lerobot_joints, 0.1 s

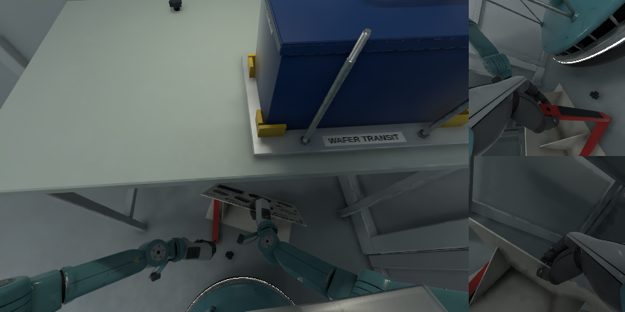R joints 23 6 -47 53 100 38 -41, 463 -108 246, 31 21 -93, 90 -37 22, 4, tips 16 36 124, 22 55 125, 5 55 124. L joints 44 32 -88 75 -79 9 61, 358 79 266, 37 -17 -91, 34 94 -4, 12, tips 16 -28 124, 16 -65 125, 7 -45 62. Torso joints 23. Base. Head -8 62. Camera 281 -9 1046, 46 -6 -88, -14 -99 0
{"right_j1.pos": 22.8, "right_j2.pos": 6.4, "right_j3.pos": -47.4, "right_j4.pos": 53.3, "right_j5.pos": 100.0, "right_j6.pos": 38.3, "right_j7.pos": -41.3, "right_grip.pos": 4, "right_thumb_x.pos": 15.7, "right_thumb_y.pos": 35.7, "right_thumb_z.pos": 124.2, "right_index_x.pos": 22.3, "right_index_y.pos": 54.5, "right_index_z.pos": 125.5, "right_middle_x.pos": 5.0, "right_middle_y.pos": 55.3, "right_middle_z.pos": 124.5, "left_j1.pos": 43.8, "left_j2.pos": 31.9, "left_j3.pos": -88.3, "left_j4.pos": 75.1, "left_j5.pos": -79.3, "left_j6.pos": 8.6, "left_j7.pos": 61.1, "left_grip.pos": 13, "left_thumb_x.pos": 16.3, "left_thumb_y.pos": -27.5, "left_thumb_z.pos": 124.0, "left_index_x.pos": 15.9, "left_index_y.pos": -64.7, "left_index_z.pos": 125.1, "left_middle_x.pos": 6.6, "left_middle_y.pos": -44.9, "left_middle_z.pos": 62.2, "t1.pos": 23.4, "forward.pos": 0.0, "left.pos": 0.0, "turn_left.pos": 0.0, "pan.pos": -7.9, "tilt.pos": 62.0}

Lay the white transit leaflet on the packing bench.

{"right_j1.pos": 23.1, "right_j2.pos": 6.2, "right_j3.pos": -48.1, "right_j4.pos": 53.5, "right_j5.pos": 102.7, "right_j6.pos": 39.8, "right_j7.pos": -42.4, "right_grip.pos": 26, "right_thumb_x.pos": 15.7, "right_thumb_y.pos": 26.5, "right_thumb_z.pos": 124.2, "right_index_x.pos": 21.9, "right_index_y.pos": 68.8, "right_index_z.pos": 125.4, "right_middle_x.pos": 4.5, "right_middle_y.pos": 66.5, "right_middle_z.pos": 125.0, "left_j1.pos": 44.9, "left_j2.pos": 34.2, "left_j3.pos": -90.6, "left_j4.pos": 78.1, "left_j5.pos": -80.7, "left_j6.pos": 7.0, "left_j7.pos": 64.0, "left_grip.pos": 0, "left_thumb_x.pos": 17.3, "left_thumb_y.pos": -44.6, "left_thumb_z.pos": 119.0, "left_index_x.pos": 17.4, "left_index_y.pos": -49.2, "left_index_z.pos": 120.0, "left_middle_x.pos": 6.6, "left_middle_y.pos": -44.9, "left_middle_z.pos": 62.1, "t1.pos": 23.3, "forward.pos": 0.0, "left.pos": -0.1, "turn_left.pos": 0.0, "pan.pos": -7.8, "tilt.pos": 62.0}
